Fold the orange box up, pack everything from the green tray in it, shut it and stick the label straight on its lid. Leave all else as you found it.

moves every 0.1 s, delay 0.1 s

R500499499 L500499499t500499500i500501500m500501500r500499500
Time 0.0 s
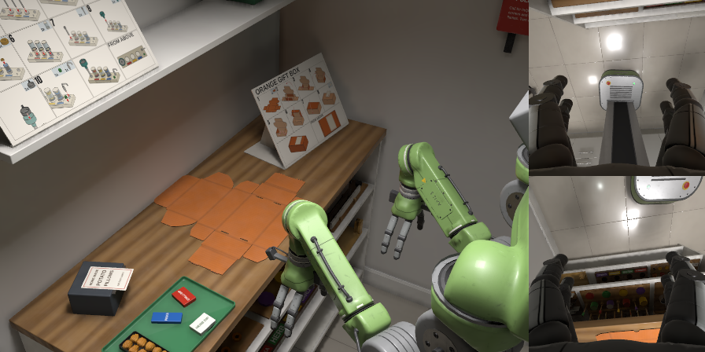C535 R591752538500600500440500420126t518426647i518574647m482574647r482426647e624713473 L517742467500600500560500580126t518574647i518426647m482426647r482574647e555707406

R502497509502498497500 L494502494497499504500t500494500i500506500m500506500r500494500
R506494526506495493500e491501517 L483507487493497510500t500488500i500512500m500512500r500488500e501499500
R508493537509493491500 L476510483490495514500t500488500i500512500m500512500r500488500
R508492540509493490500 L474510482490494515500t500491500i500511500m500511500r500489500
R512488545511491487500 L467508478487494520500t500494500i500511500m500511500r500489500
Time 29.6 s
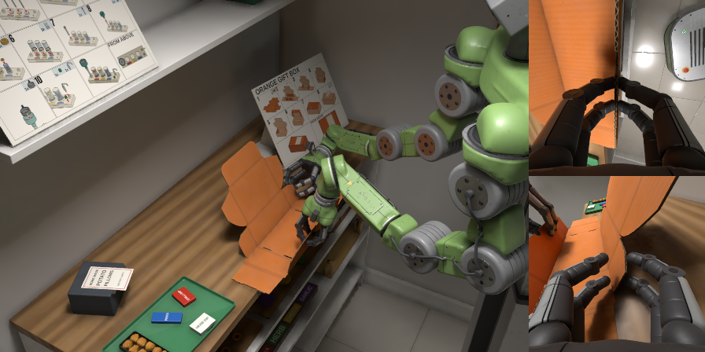C535 R523765618441531426425514565023t519482646i518521647m482518647r482482647e596714602 L529762551479597512584524451000t519506646i518494646m482494646r482506645e588711482

R506499508
hold
hold
hold
hold
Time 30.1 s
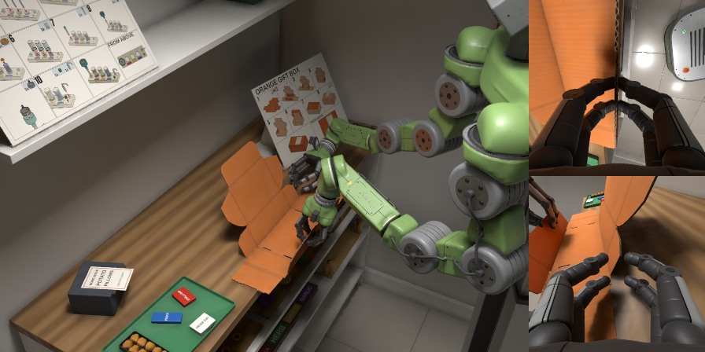C535 R526765622442534426426514565020t519482646i518518647m482518647r482482647e596712606 L529762551479597512584524451000t519506646i518494646m482494646r482506645e588711482

L502499498
hold
hold
L501499498
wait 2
R499499498 L500500498500499500500 B500500499
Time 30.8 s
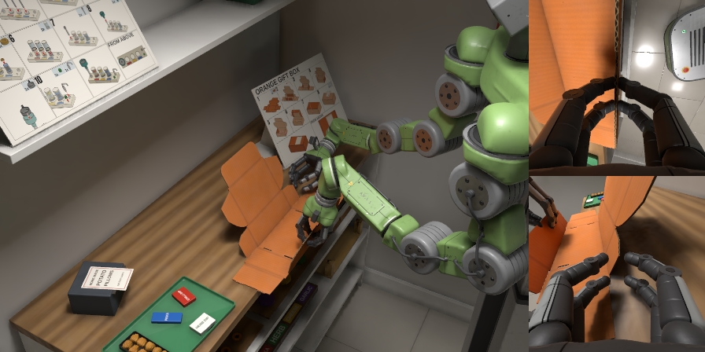C535 R526765622442534426426514565020t519482646i518518647m482518647r482482647e596712606 L529762551479597512584524451000t519506646i518494646m482494646r482506645e589711482

R496499496 L498500496 B499499497
R491499492500498500500 L495499493500498500500 B497498493
R487499489500497500500 L493499490500498500500 B495498489
R484499487500497500500 L491499487500497500500 B494497486
R481499484500497500500 L489499484500496500500i500541466m500541466r500464474 B493496484
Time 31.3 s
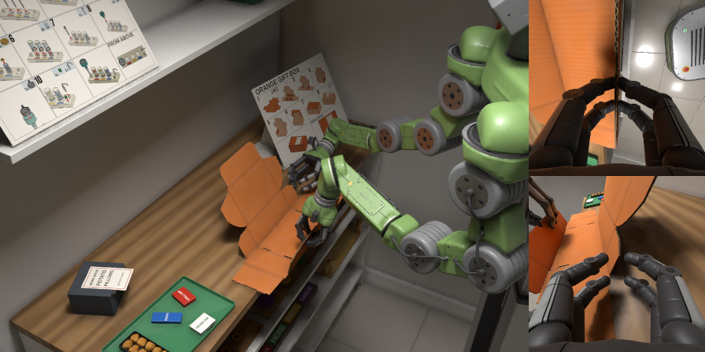C535 R525766622442534426425514565020t519482646i518518647m482518647r482482647e596711607 L529762551479597512584524451000t519506646i518494646m482494646r482506645e589711482

R478498482501497501500 L488500482500496500500 B492496481
R476499481500496501500 L486500481500496500500 B491496479
R475499480500496500500 L485499480500496500500 B491495478
R474498479500496500500 L485499480500496500500 B491495479
R475498480500496500500 L486500482500496500500 B492495479
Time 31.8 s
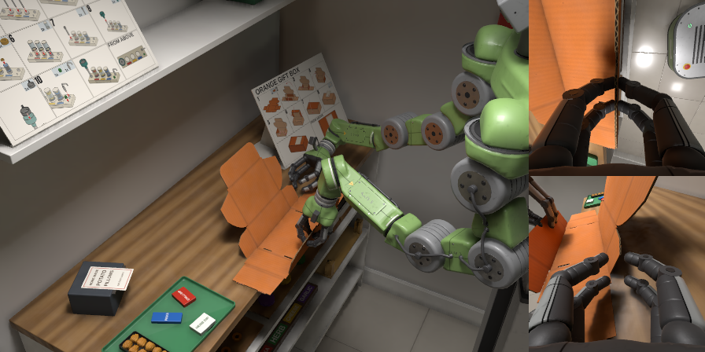C535 R526765622442534426425514565020t519482646i518518647m482518647r482482647e600710610 L529762551479597512584524451000t519506646i518494646m482494646r482506645e591711484

R477499482501496500500 L487500483500496500500 B492496480
R479499484501497500500 L488499484500496500500 B493496482
R483499486500498500500e488502497 L490499486500497500500e499499499 B494497485
R487499488500498500500 L492499489500498500500 B495497488
R491499491 L494500491 B496498492
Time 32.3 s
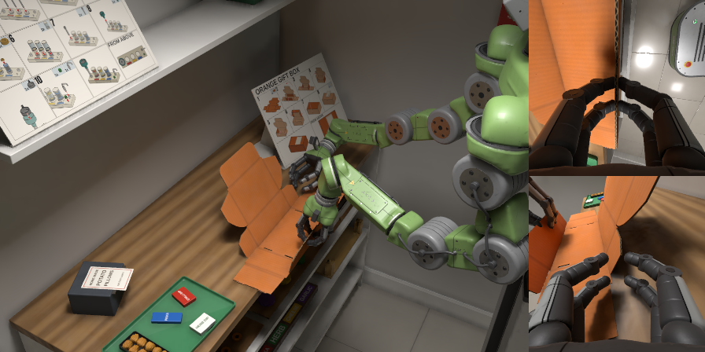C535 R526766622441534426426514565020t519482646i518518647m482518647r482482647e603708613 L530762551479597512584524451000t519506646i518494646m482494646r482506645e593711486

R495498495 L497499495500499501500 B498499496
hold
hold
hold
hold
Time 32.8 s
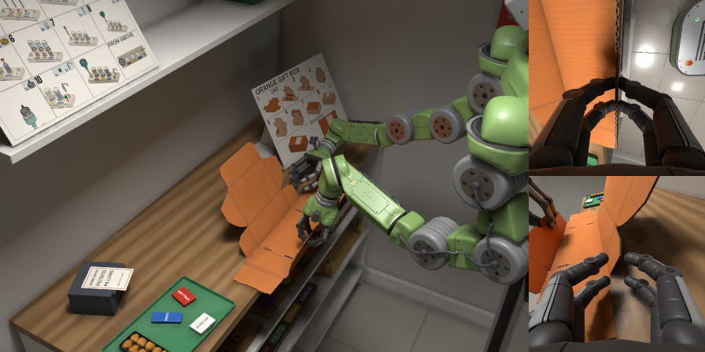C535 R526765622441534427426513566020t519482646i518518647m482518647r482482647e604708614 L530762551479597512584525451000t519506646i518494646m482494646r482506645e594711486

hold
R499498501509494507500t500502500i500497500m500497500r500503500
R497498504518488514500t500505500i500494500m500494500r500506500
R495498505522486516500
R495498504522487516500t500505500i500494500m500494500r500506500
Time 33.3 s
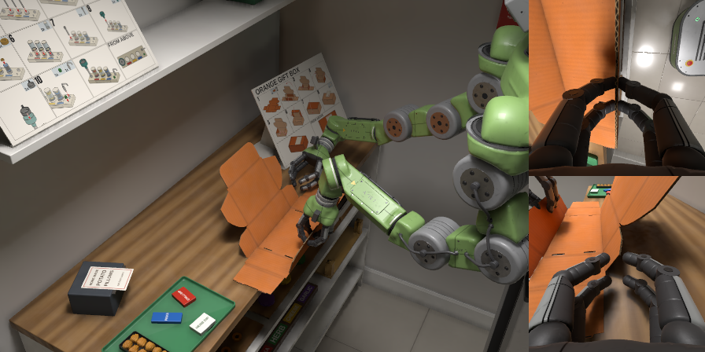C535 R525765624445539426418492557014t519485646i518515647m482515647r482486647e602706615 L530762551478597512584525451000t519506646i518494646m482495646r482506645e594711486

R495498504522486516500t500505500i500494500m500494500r500506500
R495498503522486516500t500505500i500494500m500494500r500506500
R495497503522486516500t500505500i500494499m500494499r500506499
R496499502521486516500t500505500i500495499m500495499
R495498502521486516500t500501500i500498499m500498499r500502499
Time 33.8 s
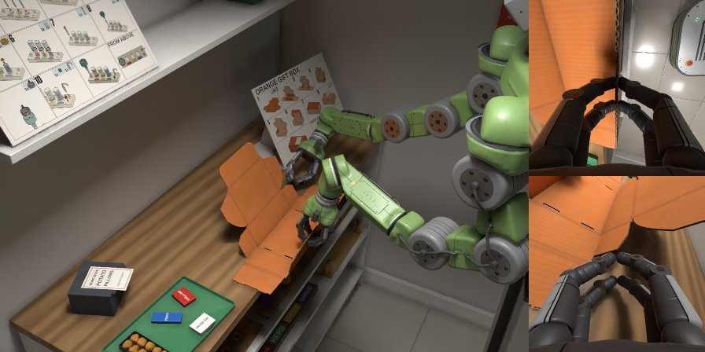C535 R522765627449552431417449523000t519492647i518507647m482507647r482493647e600706614 L530762551478597512584525451000t519506646i518494646m482494646r482506645e594711486

R494499501522487516500t500508496i500487494m500487494r500513494
R494499500522487516500t500503498i500493497m500493497r500507497
R494499500521486516500t500506497i500490496m500490496r500511496
R495500500521486516500t500503499i500494498m500494498r500506498
R494499499522487516500t500503499i500495498m500495498
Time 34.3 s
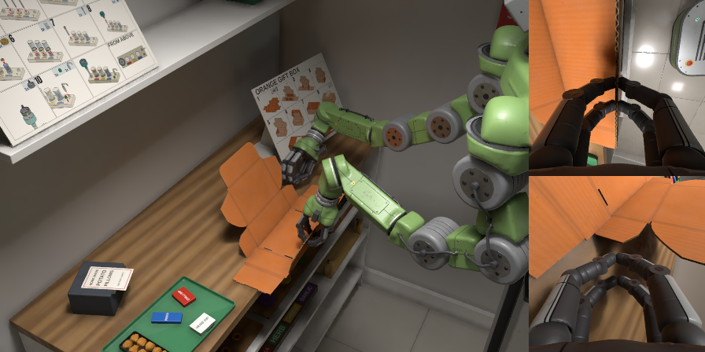C535 R518766628449562441436426478000t519493646i518505646m482506646r482494647e601711609 L530762551478597512584525451000t519506646i518494646m482494646r482506645e594711486

R494499497522487516500r500505498
R493499495520487515500t500503499
R490502487514490511500
R490503479509494507500
R505505476t500503498i500496498
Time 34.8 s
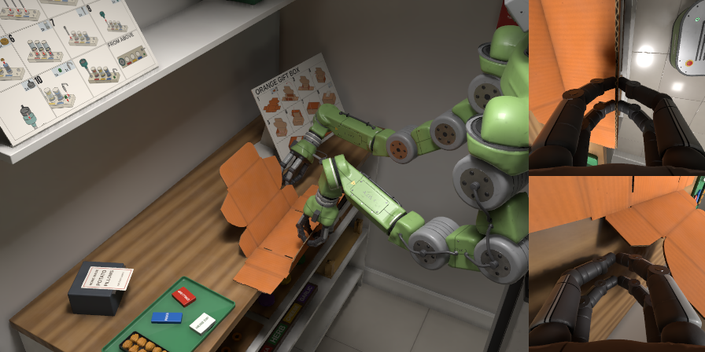C535 R513767625444567451464427442000t519493647i518505646m482506647r482494647e603717603 L530762551478597512584525451000t519506646i518494646m482495646r482506645e594711486

R522505477
R530504478499499499500t500502498m500495497r500504497 L502499497500500499500
R529502478498497498500 L503498497499499498500t499475485r501464475
R522501475496495497500m500496498 L502499497
R515501471495493496500
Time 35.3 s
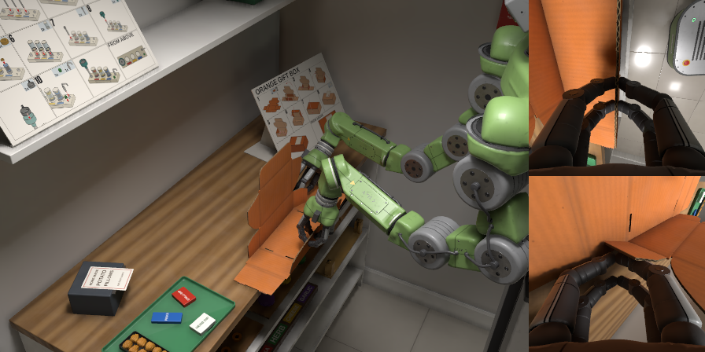C535 R525769613446567449466428440000t519492646i518505646m482506646r482494646e613726592 L530762550480597511584523451000t518506646i518494646m482494646r482506645e594711486

R507501469495492495500
R501502468496493495500
R492500470497494496500
R485498473498496497500
R482498475 L501499500
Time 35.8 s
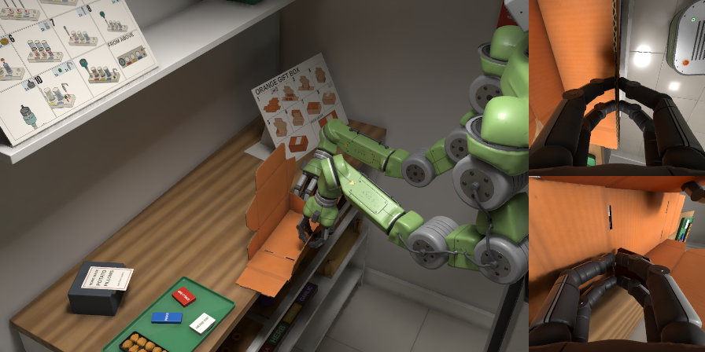C535 R525769597458567439467426441000t519492646i518505646m482505646r482493646e613727588 L530762550480597511585522452000t518506646i518494646m482496645r482508645e594711486

R484499478r500505498 Lm500538468
R490499487
R499499498r500504498
R514498518499499500500m500497498
R527497536499498499500
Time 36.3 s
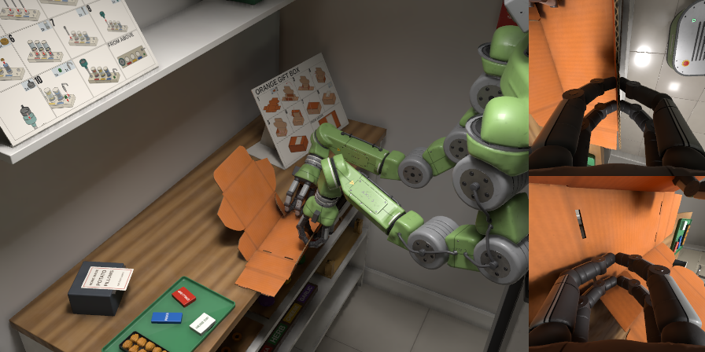C535 R521769591459567438467426441000t519492646i518505646m482506646r482493646e609726586 L530762550480597511585523452000t518506646i518494646m482496645r482508646e594711486

R532495545499497498500 Lt500475485m500538469r500461473
R535493544498497497500
R546493524498495496500m500497499
R555495501498494495500t500502499
R550497487498494495500i500497499e521508487
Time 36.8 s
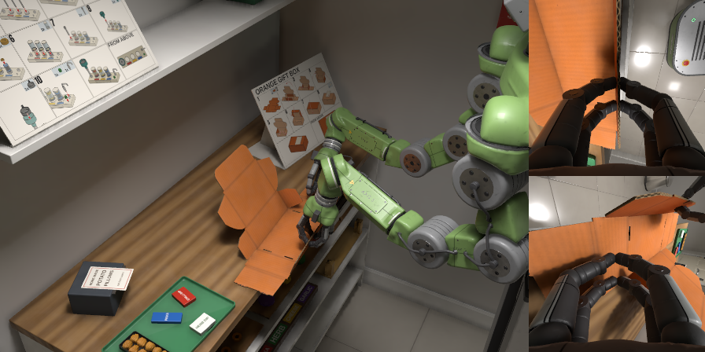C535 R541767610466567434467426442000t519492646i518505646m482506646r482493646e613723594 L530762550480597511585522452000t518506646i518494645m482496645r482508646e594711486

R539497484498494495500e516506487
R534499484498494495500
R533500483498494495500
R536500477498494495500
R537498471498494494500
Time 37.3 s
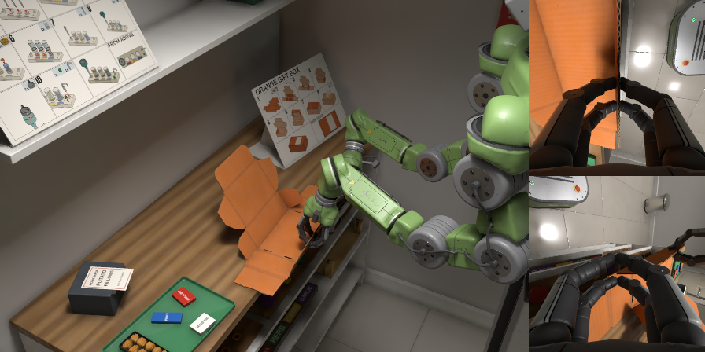C535 R562766601479567429466427441000t519492646i518505646m482506646r482493646e623723587 L530762550480597511585522452000t518507646i518494645m482496645r482508646e594710486

R518499468499495495500
R492501469499496497500
R472502486
R463503508
R461503518500502502500i500497498
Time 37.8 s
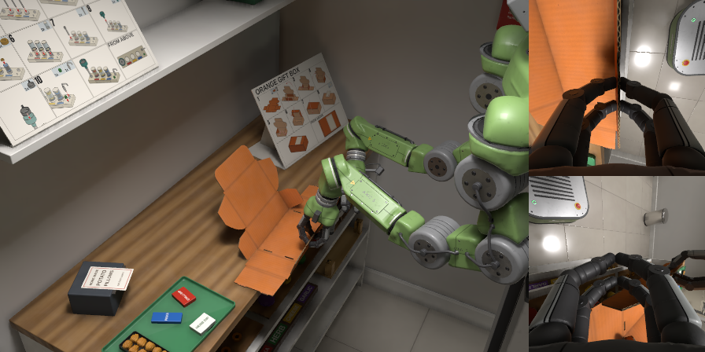C535 R562767590487567427466428440000t519492646i518505646m482506646r482493646e625717580 L530762550480597511585523452000t518507646i518494645m482496645r482508646e593710486

R463504516501504504500
R465503505502507506500t500503499
R467502494503509508500
R474501482504508507500
R481501474503507506500
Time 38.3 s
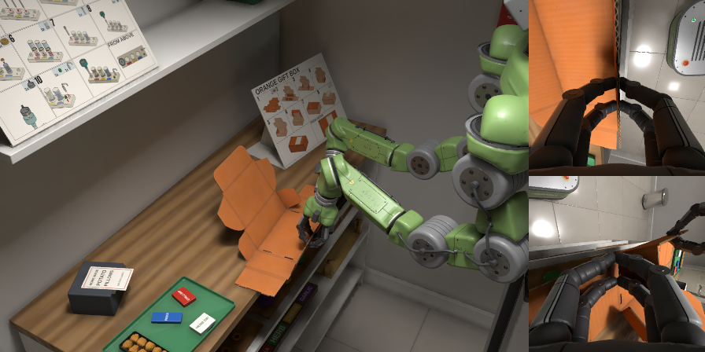C535 R542769594475567430467426442000t519492646i518505646m482506646r482493646e616720587 L530762550480597510585522452000t518506646i518494646m482496645r482508646e594710486

R486501471502505504500
R488500471t500503499i500499500
R493500480 Lt500474484i500540467m500538470
R499500493t500511495i500485493m500485492r500516492
R508499514500501501500t500522488i500470481m500470481r500531481
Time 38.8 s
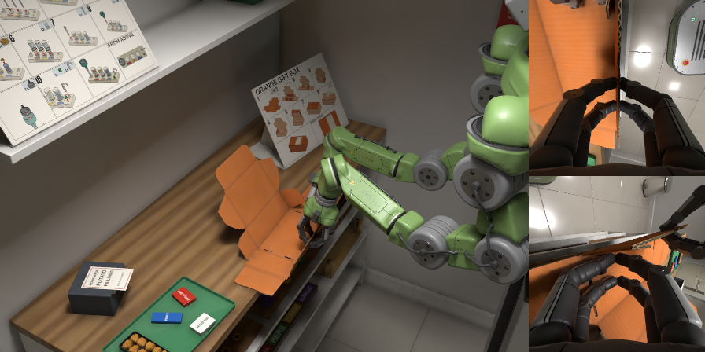C535 R535769581468567433467426441000t518492646i518505646m482506646r482493646e618724580 L530762550480597511585522452000t518507646i518495645m482496645r482508646e594710486

R517497535500502502500t500529481i500462470m500461470r500539470
R522495545501502502500
R524494547501502502500t500525484i500466475m500464475r500535475
R528492542500499499500t500527482i500462471m500462471r500538471
R533490535499495496500m500461471
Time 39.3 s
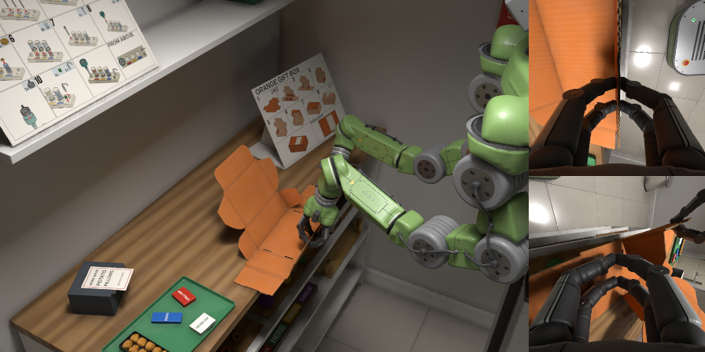C535 R545768601464567435467425442000t518494645i518503645m482505645r482495645e620723585 L530762550480597511585522452000t518507646i518495645m482496645r482508646e594710486

R524492521499495496500r500539471
R510496507t500528482
hold
Rt500523486i500467477m500466477r500534477
Rt500517490i500476484m500474484r500525484
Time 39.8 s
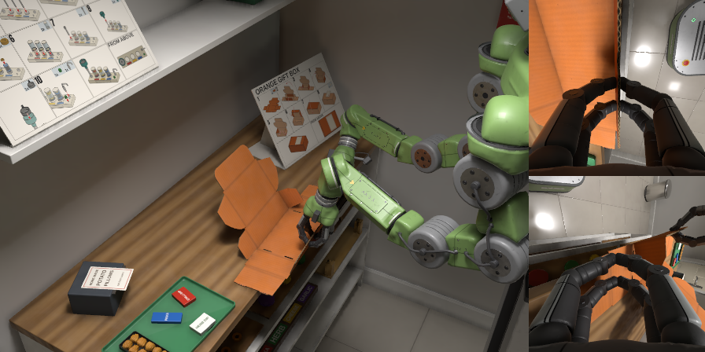C535 R553765609470567432467426441000t518494645i518503645m482505645r482496645e620718592 L530762550480597511585522452000t518507646i518495645m482496645r482508646e594710486

Rt500510494i500485491m500483491r500516491
Rt500502498i500495498m500494497r500506497 Lt500473484i500540468m500537471r500461472
Rt500499499i500499500m500499499r500501499 L500499500501502500500
Ri500500499 L500499501501503500500
Ri500500499 L500500501500503500500
Rt500494501i500505502m500505501r500494501 L500500500500503500500
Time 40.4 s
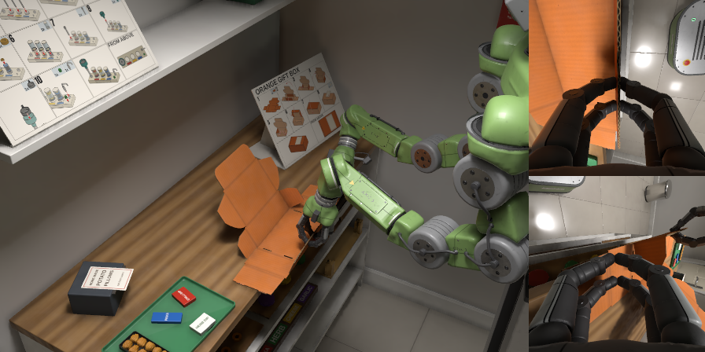C535 R552765609470567432467426441000t518491645i518504645m482507646r482494646e619718592 L530762551481597512584523450000t518507646i518494645m482496645r482508646e593710486

Rt500498501i500503502m500502501r500498501
Ri500502502m500501501 L501499499
Rt500501501i500499501
Rt500502500i500498500m500498500r500502500
R506496502t500494500i500509500m500508500r500492500e502493500 Le500494500
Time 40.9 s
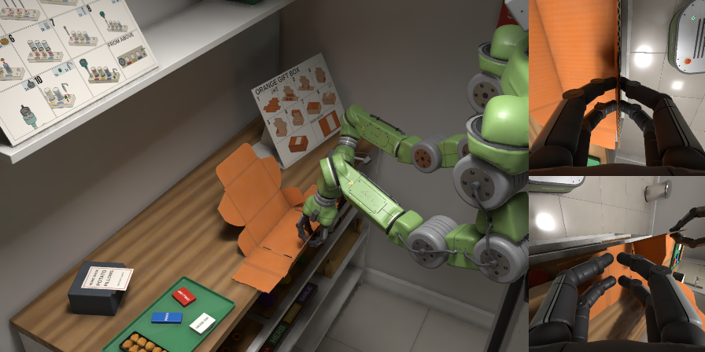C535 R552765609470567432467426441003t518489646i518507647m482509647r482491646e619718592 L530762551481597512582523448000t518507646i518494645m482496645r482508646e593710486

R518487510503501498500t500490500i500514499m500513500r500487500
R527485517505501497500
R527497518505500496500i500508500
R522509516503498496500m500503500r500497500e502490507 Le499501501
R516519512502498496500i500501500e498495509
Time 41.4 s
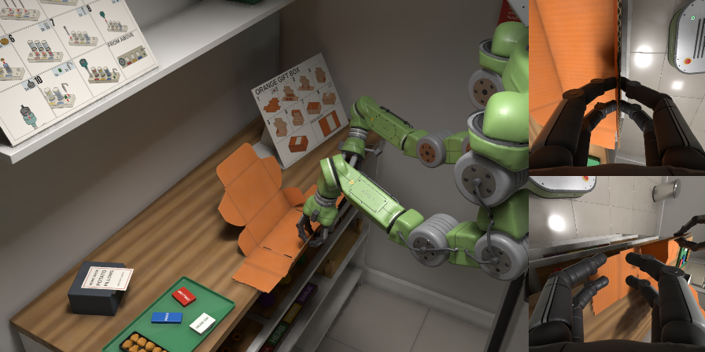C535 R563763617473572437464431437025t518479646i518520646m482521647r482479646e623714592 L530762551481597512582523448000t518507646i518494645m482496645r482508646e593709486

R511525508501498497500
R505527502501499498500t500501500i500499500m500499500r500501500
R500521497
R495511489
R492502484
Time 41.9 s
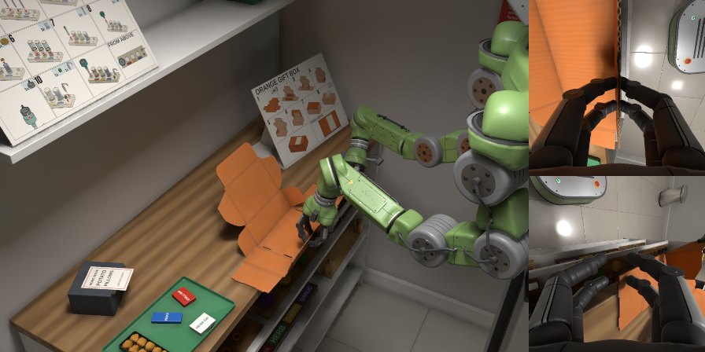C535 R566775619477574436462433436024t518480646i518520647m482520647r482479646e622716595 L530762551481597512582523448000t518507646i518495645m482496645r482508646e593710486

R491499482
R492493484501500500500
R493476488502501500500
R492463490504502500500
R488460489506502500500
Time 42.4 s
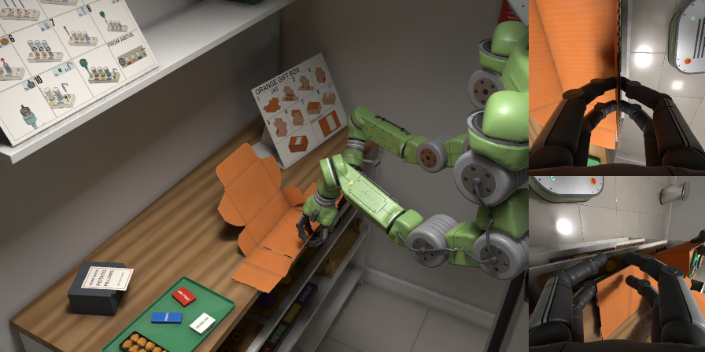C535 R561769612476576439462435434024t518480646i518520647m482520647r482479646e623716589 L530762551481597512582523448000t518506646i518494645m482496645r482508646e593710486

R483463487507502500500 Lm500537472r500460471
R477466486507502499500r500502500
R472469485508502498500
R469472483509501498500
R468477481509501497500r500504499
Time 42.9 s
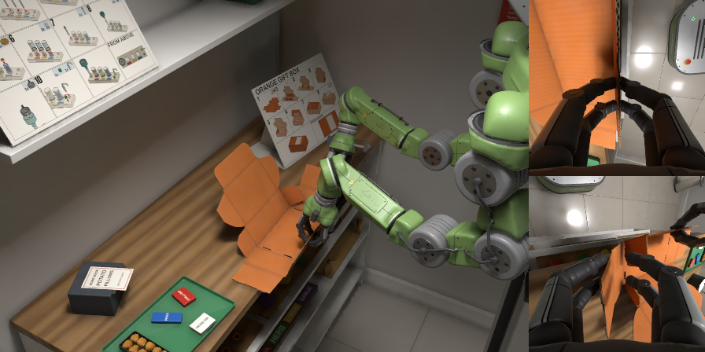C535 R550751605476584452457447427024t518480646i518520647m482520647r482478647e621710583 L530762551481597512582523448000t518506646i518494645m482496645r482508646e593710486

R467483478509501496500
R467488474510500496500
R467490472510500497500
R473493475508501497500r500501500
R486496486
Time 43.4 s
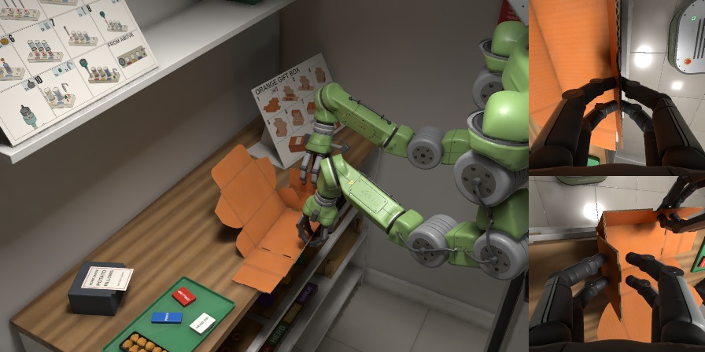C535 R532744593482593468454464419024t519479647i518520647m482520647r482481646e611706580 L530762551481597512583523448000t519506646i518494646m482496645r482508646e593710486

R498493498501500500500r500499500
R505483507e498495504 Lt500474483m500536473
R508471512
R510464515502500499500t500501500
R509467513503500498500
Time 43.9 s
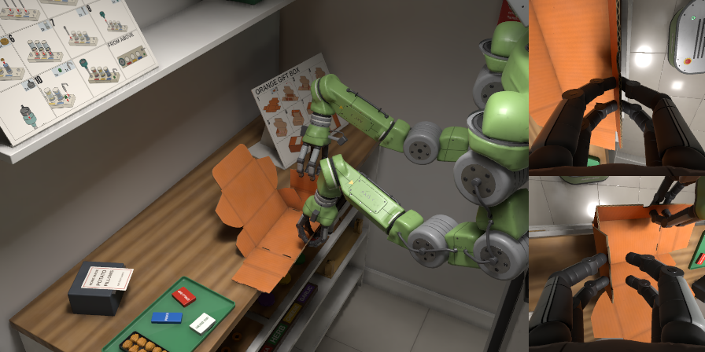C535 R532734595483594471453466419024t518479647i518520647m482520647r482480647e608702580 L530762551481597512582523448000t519506646i518494645m482496645r482508646e593710486

R506482506
hold
R501499499 Lr500459469
Re501493499 Le499501501
hold
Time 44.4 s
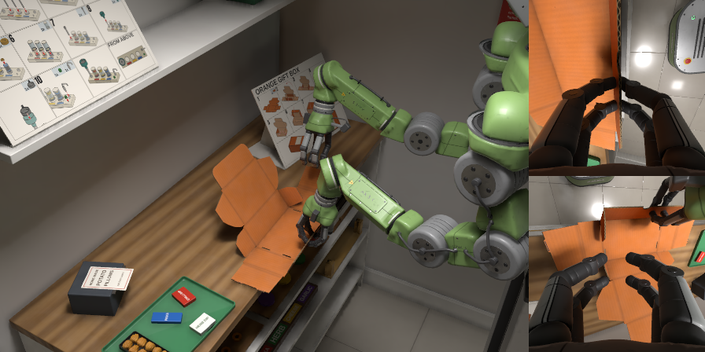C535 R534728597484595473452469418023t519480647i518520647m482520647r482480647e608695581 L530762551481597512582523448000t519506646i518494645m482496645r482508646e593710486

hold
hold
Lt500483491i500527483m500524486r500473484
Lt500497499i500505498m500505498r500495498
Lt500501500i500499500m500499500r500501500
Lt500501500i500499500m500499500r500501500
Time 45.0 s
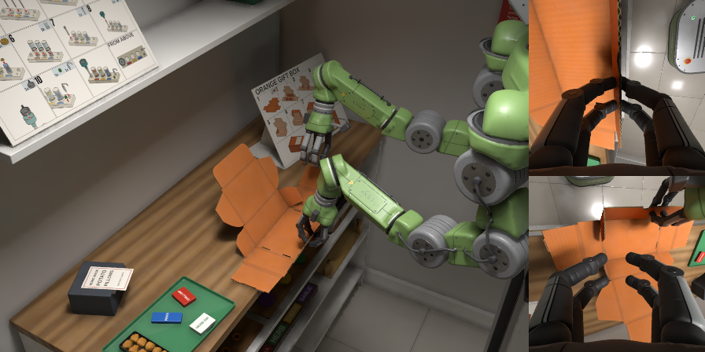C535 R534728597485595473452469418023t519480647i518520647m482520647r482480647e608694581 L530762551481597512582523448000t519507647i518493646m482495646r482509646e593710486

Lt500501499i500499499m500499499r500501499
Lt500502499i500498499m500498499r500501499
Lt500508499i500492500m500491500r500507500
Lt500512500i500488501m500485501r500512501
Lt500509500i500490501m500488501r500509501
Lm500493501
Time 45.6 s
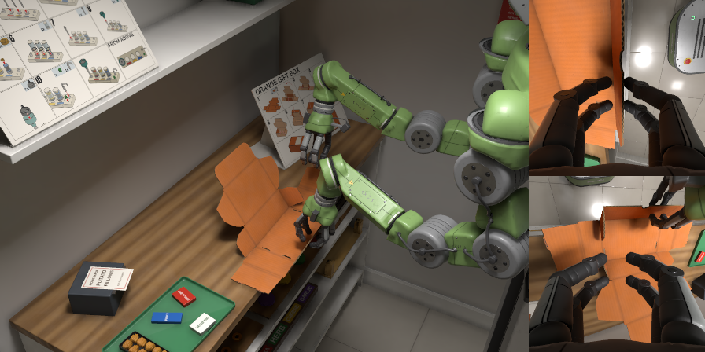C535 R534728597485595473452469418023t519480647i518520647m482520647r482480647e608694581 L530762551481597512582523448019t519518646i518483646m482484646r482518647e593710486

Lt500501500i500498500r500500499
Lr500499500
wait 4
L502494498
L504480497
R500500499502503500500 L505471496500501500500
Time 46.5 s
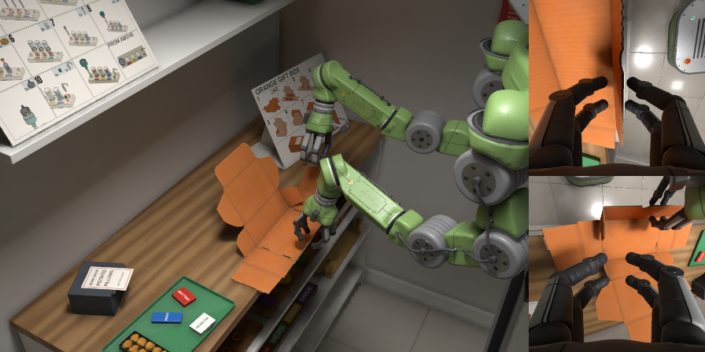C535 R534728597485595473452469418023t519480647i518520647m482520647r482480647e608694581 L530761551481597512582523448024t519520646i518480646m482480647r482520647e593710486

R499501497505509499500 L501475495501503501500
R499503494508516499500 L495484496502506502500
R500504492512523500500 L490493497503510503500
R501504490514527500500 L487498498504512504500
R504504489514528501500 L485500497505513505500
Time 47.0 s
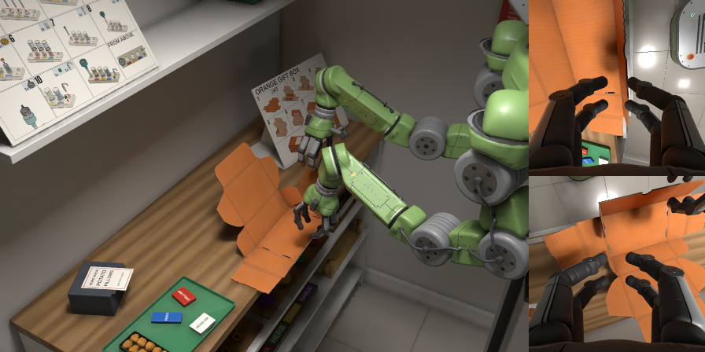C535 R533729596481597488434478428023t519480647i518520647m482520647r482480647e611698576 L529751549480596517576526441024t519520646i518480646m482480647r482520647e594708485

R507505488513529503500 L484502497506515506500
R512506487513529504500 L484502497507516506500
R516507486512529505500 L483503496507517507500
R520509486511529506500 L481504495508519508500
R525511485509529507500e525513489 L480506495509522509500e498507496
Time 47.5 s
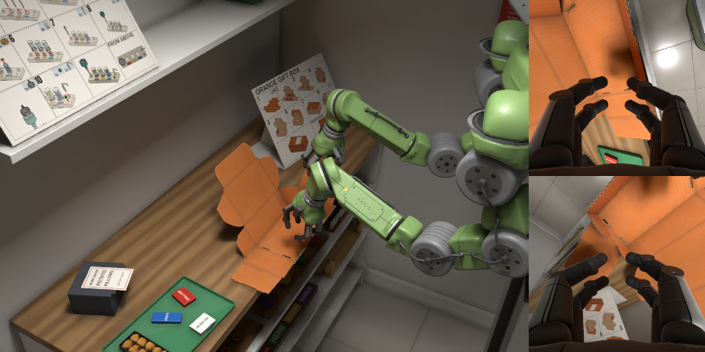C535 R537733591479595523406487468023t519480647i518520647m482520647r482480647e621704566 L519752548477591534554541426024t519520646i518480646m482480647r482520647e594712481

R530514485506528509500e514508495 L478506495510524511500e494509494
R534517486504527509500e534508496 L476508494511526512500e496506497
R536518488500523510500 L476508494512527513500
R537519490496519509500 L476508494512527513500
R536519492493515508500 L477509494511527513500
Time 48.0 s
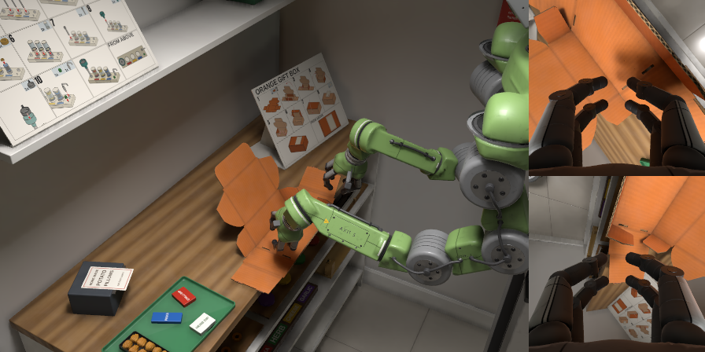C535 R553740584481589542405472515023t519480647i518520647m482520647r482480647e638709563 L507756546482578560508562422024t519520646i518480646m482480647r482520647e589715479

R529515494493510507500 L481507495509523512500
R516508497495505503500e518499501 L490504497505512507500e485506500
hold
hold
hold
